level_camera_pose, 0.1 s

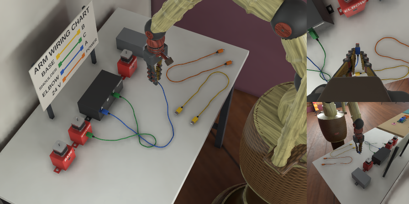R -11 1434 1205, -1 100 -1, 73 1 69, 15. Base. Camera 2338, -1 80 60, 100 1 0
R497858551499600499573501569015 B500500500

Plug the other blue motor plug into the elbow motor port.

R492861564500600500551500586000
